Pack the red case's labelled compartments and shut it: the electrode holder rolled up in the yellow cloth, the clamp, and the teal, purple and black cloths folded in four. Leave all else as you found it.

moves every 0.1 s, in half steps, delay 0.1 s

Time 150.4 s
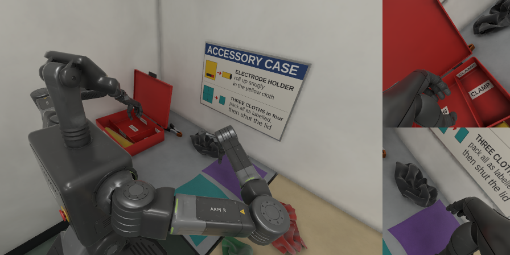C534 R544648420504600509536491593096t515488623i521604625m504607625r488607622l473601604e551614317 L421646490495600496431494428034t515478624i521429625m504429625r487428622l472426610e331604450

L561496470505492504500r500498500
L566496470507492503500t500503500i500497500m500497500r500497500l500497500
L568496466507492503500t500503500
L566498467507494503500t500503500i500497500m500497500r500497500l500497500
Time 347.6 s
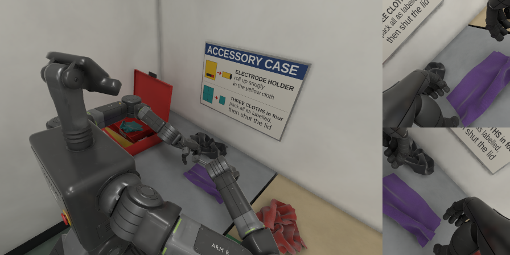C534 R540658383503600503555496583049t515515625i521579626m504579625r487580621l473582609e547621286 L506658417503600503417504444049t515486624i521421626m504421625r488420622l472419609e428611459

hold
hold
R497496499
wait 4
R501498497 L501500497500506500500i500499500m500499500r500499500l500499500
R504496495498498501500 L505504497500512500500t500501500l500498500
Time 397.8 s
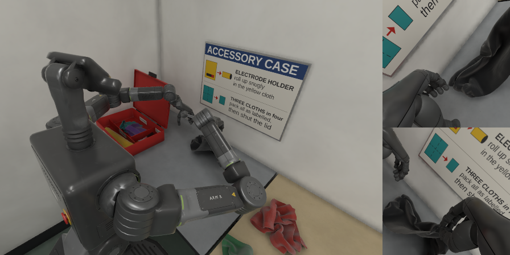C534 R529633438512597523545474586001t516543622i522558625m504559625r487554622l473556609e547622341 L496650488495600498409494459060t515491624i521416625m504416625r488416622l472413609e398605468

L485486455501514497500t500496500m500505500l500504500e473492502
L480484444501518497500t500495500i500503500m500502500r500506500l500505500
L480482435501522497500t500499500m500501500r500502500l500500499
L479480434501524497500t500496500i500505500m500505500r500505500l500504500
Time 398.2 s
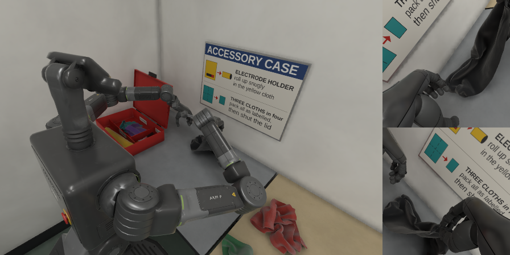C534 R529633438512597523544474586001t516543622i522558625m504559625r487554622l473556609e547622341 L493648478497600499405497470050t515485624i521420625m504419625r488421622l473419609e392604469

L478478436500524496500t500496500m500505500r500505500l500504500
L479478438500526496500i500505500m500507500r500505500l500506500
L478480441500526496500t500496500i500504500m500505500r500505500l500504500
L479478445500526496500i500504500m500505500r500505500l500505500
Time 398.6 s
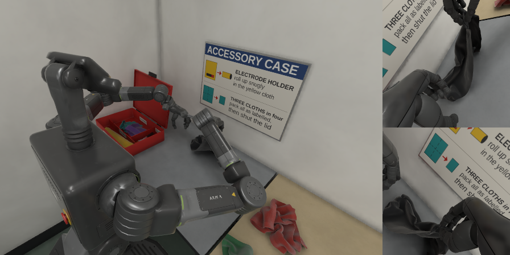C534 R529633438512597523545474586001t516543622i522558625m504559625r487554622l473556609e547622341 L489644465500600500401500488040t515481624i521426625m504425625r488426622l473424609e386604469

L478476452496526493500t500496500i500504500m500505500r500504500l500505500e471496499
L478476455495526491500t500496500i500504500m500505500r500503500
L478476460495526491500t499496500i500504500r500502500
L477478462495528491500t500498500i500501500m500501500r500502500l500502500
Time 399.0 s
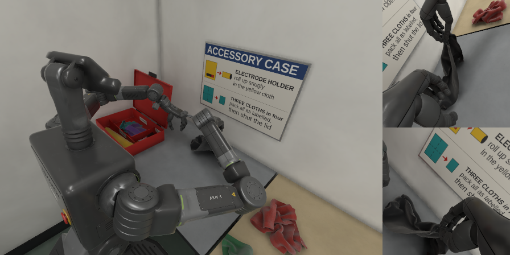C534 R529633438512597523544474586001t516543622i522558625m504559625r487554622l473556609e546622341 L485640456504600498400504504032t516477624i521430625m504431625r488431622l473429609e382603469

L478476467493528492500t500491498i500504499m500502499
L479476468492528491500t500497500i500503500m500502500r500502500l500502500
L480476470494528490500t500497499i500501500m500501500
L480476470495528491500t500502501i500499501r500502500l500502500
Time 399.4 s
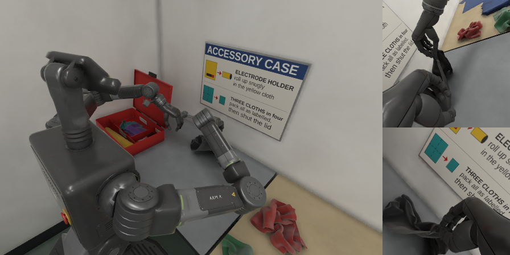C534 R529633438512597523545474586001t516543622i522558625m504559625r487554622l473556609e546622341 L480635448510599492404512526022t515471624i521434625m504434625r488433622l472431609e376605468

L478476471495526491500t500499500i500499500
L478476471495526491500t500494499i500503500m500501500r500502500l500502500
L480474470495528491500t500501500i500501500m499500500r500501500l500501500
L480476470495528491500t500496500i500502500m500501500r500501500l500501500
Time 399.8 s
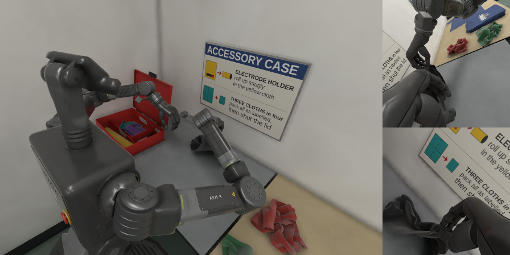C534 R529633438512597523544474586001t516543622i522558625m504559625r487554622l473556609e546622341 L476630443515598486412519544019t515468623i521435625m504434625r488435622l472433609e374607467

L480476470495528491500t500502501m500501500r500501500l500501500
L480476470494528490500t500499500m500501500r500502500l500502500e497502499
L480476470493526492500t500494498i500504499m500502499
L478476471493526492500t500499500i500503500m500504500r500502500l500502500
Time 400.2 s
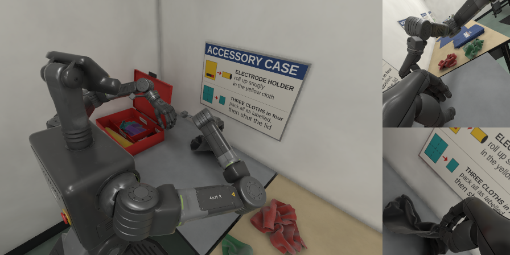C534 R529633438512597523545474586001t516543622i522558625m504559625r487554622l473556609e546622341 L472626437517596480423526558018t515469624i521436625m504435625r488437622l472434609e373607467

L479476468495528491500t500498500i500501500m500500501
L480476470495528491500t500503502i500499501m500500501l500501500
L480476470495528491500t500502500r500501500
L480476470495528491500t500496499i500503499m500503499r500501500l500501500
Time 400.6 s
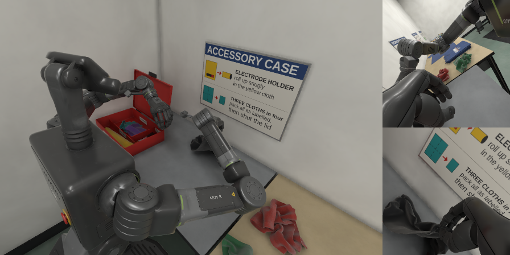C534 R529633438512597523544474586001t516543622i522558625m504559625r487554622l473556609e546622341 L468621431519594473437533570014t515466624i521438625m504436625r488438622l472436609e374609467

L481478472495526491500t500499500i500502500m500502500
L485478474495522491500t500499500i500501500m500501500r500501500l500501500
L487482478494518494500t501494498i500503499m500501499
L490488483496514498500t500501500i499500500m500501500
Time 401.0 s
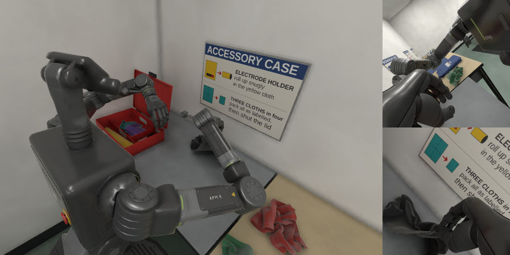C534 R529633438512597523544474586001t516543622i522558625m504559625r487554622l473556609e546622341 L464617426519592466453539579012t515466624i521439625m504438625r488439622l472437609e375610467

L495492491499508498500t500495498i500503499m500502499
Lt501489496i500506498m500503499
Lt502484494i500509497m500504498
Lt501488496m500503499
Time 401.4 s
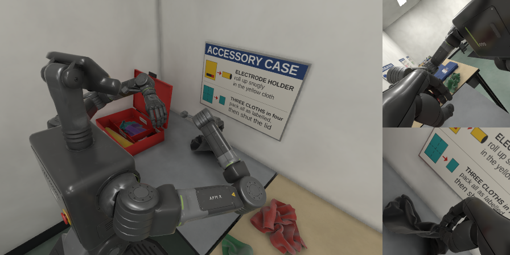C534 R529633438512597523545474586001t516543622i522558625m504559625r487554622l473556609e546622341 L463615424518591463460541582000t516457621i521444623m504441624r488440622l472438609e377611468

Lt499511504i500496502m500499502
R500494496 L499500498500496500500i500496502m500497502
R500486496503500498500 L501502502500492500500
R500474493505500497500 L500506507501486502500t500506501i500497500m500498500r500498500l500498500e482492497
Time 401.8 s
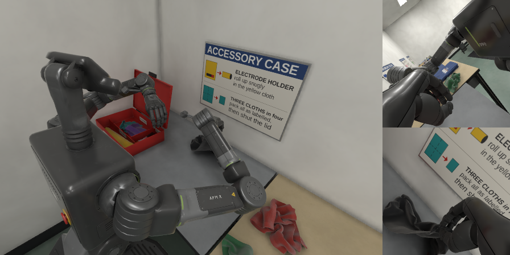C534 R529632438512597523544474586001t516543622i522558625m504559625r487554622l473556609e547622341 L463615424519591464458541581008t515464623i521441625m504440625r488440622l472438609e375611467

R501466490508500498500 L499510510502480503500i500498500
R501460490510500497500 L500512512502476503500t500504500i500497500m500497500r500497500l500497500
R501456490510500494500 L502512515501472502500
R503452489510500494500 L500512516501472502500t500503500i500497500m500497500r500497500l500497500
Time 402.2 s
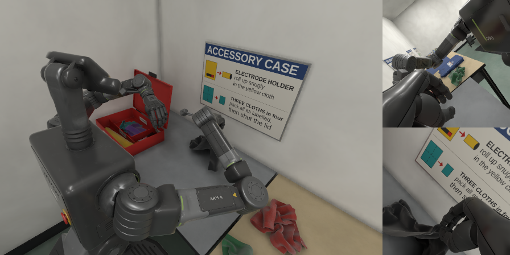C534 R529625437514595529544468584001t516543622i522558625m504559625r487554622l473556609e548620340 L463618427522592467446539574015t515468624i521438625m504438625r488437622l472435609e369610466

R502452487510500494500 L500514516502470503500
R502454487511500496500 L501514518502470503500t500503500i500497500m500497500r500497500l500497500
R502454487513500494500e507482489 L503512517502470503500
R503452489510500494500 L502512515502472503500t500503500i500497500m500497500r500497500l500497500
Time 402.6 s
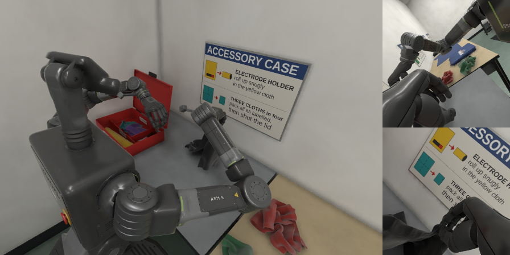C534 R530616435518592536542460581001t516543622i522558625m504559625r487554622l473556609e549617338 L464621431527593474430538561021t515471624i521435625m504435625r488434622l472432609e362609464

R504452488510500494500 L502512515502472503500
R503454489511500496500 L500514516501472502500t500503500i500497500m500497500r500497500l501497500
R502454487511500496500 L502514515501472502500
R502452487510500494500 L502514515502470503500t500504500i500497500m500497500r500497500l500497500
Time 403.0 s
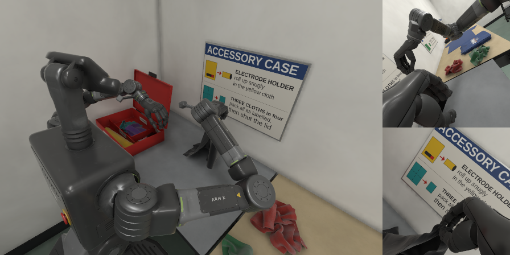C534 R531606434522588543541452578001t516543622i522558625m504559625r487554622l473556609e550614336 L464624435530593480419536546027t515474624i521432625m504432625r488431622l472429609e357608462

R502452487512500493500 L503512517502470503500
R502454487512500493500 L500512516502472503500t500503500i500496500m500497500r500497500l500497500
R502454487513500494500 L502512515502472503500e487486494
R502454487513500494500 L502512515502470503500t500503500i500497500m500497500r500497500l500497500
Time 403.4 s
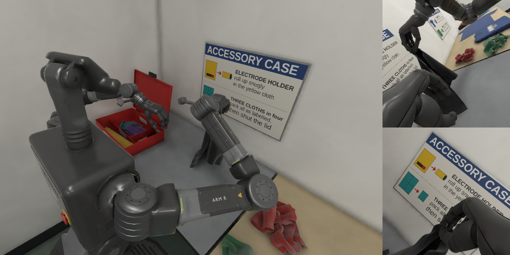C534 R531598432525583549538445574001t516543622i522558625m504559625r487554622l473556609e550612336 L465627439530594486411533530033t515477624i521429625m504429625r488428622l472426609e354607461

R503454486512500493500 L502512515504470502500
R503454486512500493500 L502514515502470503500t500504500i500497500m500497500r500497500l500497500
R503454486511500496500 L503514517502470503500
R503454489511500496500 L503514517502472503500t500503500i500497500m500497500r500497500l500497500
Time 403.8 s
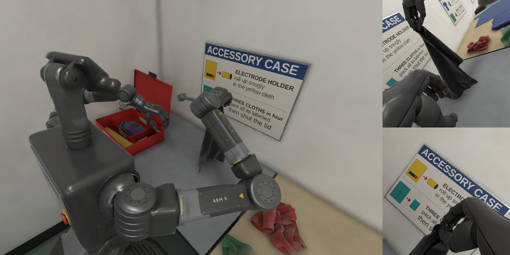C534 R532587430529577557535436568001t516543622i522558625m504559625r487554622l473556609e551609334 L465631444530595495405531508041t515481624i521425625m504425625r488425622l472423609e352605460

R503454489512500493500e504482491 L502514515502472503500
R502456487512500493500 L502512515502472503500t501503500i500497500m500497500r500497500l500497500
R502458487510500494500 L502510515502472503500i500498500
R503464489510500497500 L503510512501476502500i500498500m500498500r500498500l500498500
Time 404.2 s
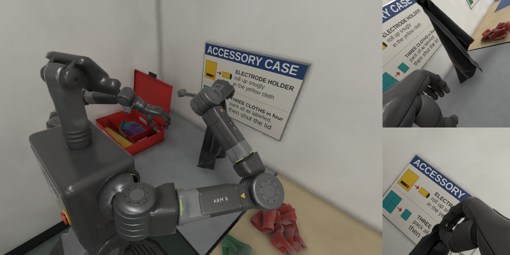C534 R533578428533571563533429563001t516543622i522558625m504559625r487554622l473556609e552606333 L466634448528596502405528489047t515484624i521422625m504422625r488422622l472420609e353606461

R502470492508500498500 L503508510501482502500
R501480495505500497500 L503504505501490502500
hold
L499498498
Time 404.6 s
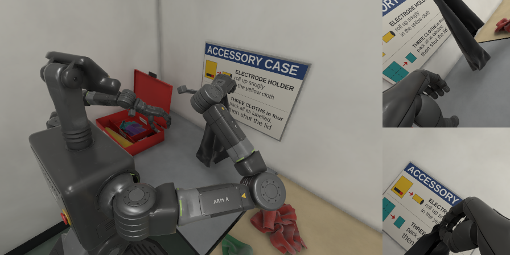C534 R533573427534567566531426560000t516543622i522558625m504559625r487554622l473556609e552605332 L466635450527596506406527479049t515485624i521421625m504421625r488420622l472418609e355606461

hold
R500498496
hold
hold
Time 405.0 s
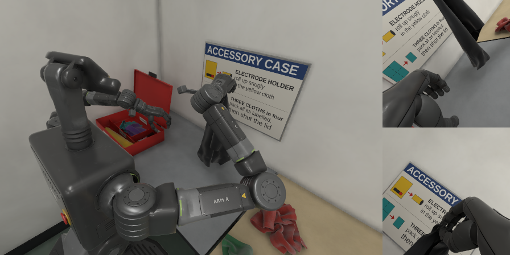C534 R533573427534567566531426560000t516543622i522558625m504559625r487554622l473556609e552605332 L466635450527596506406527479049t515485624i521421625m504421625r488420622l472418609e355606461

R499498498
hold
hold
hold
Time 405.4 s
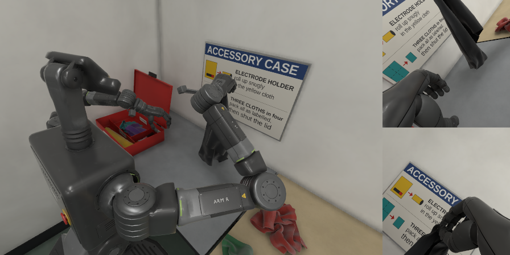C534 R533573427534567566531426560000t516543622i522558625m504559625r487554622l473556609e552605332 L466635450527596506406527479049t515485624i521421625m504421625r488420622l472418609e355606461

hold
hold
hold
hold
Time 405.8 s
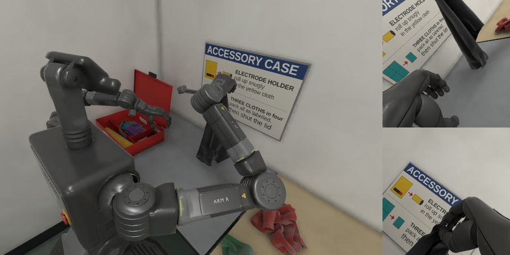C534 R533573427534567566531426560000t516543622i522558625m504559625r487554622l473556609e552605332 L466635450527596506406527479049t515485624i521421625m504421625r488420622l472418609e355606461

hold
hold
hold
hold
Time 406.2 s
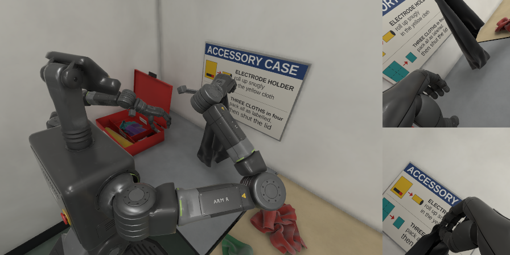C534 R533573427534567566531426560000t516543622i522558625m504559625r487554622l473556609e552605332 L466635450527596506406527479049t515485624i521421625m504421625r488420622l472418609e355606461

hold
hold
hold
hold
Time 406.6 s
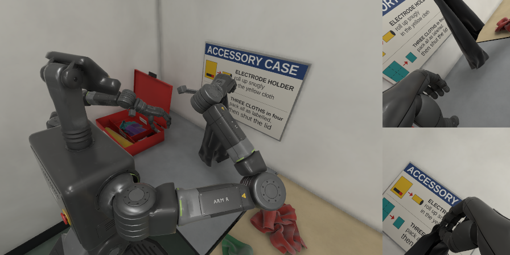C534 R533573427534567566531426560000t516543622i522558625m504559625r487554622l473556609e552605332 L466635450527596506406527479049t515485624i521421625m504421625r488420622l472418609e355606461

hold
hold
hold
hold
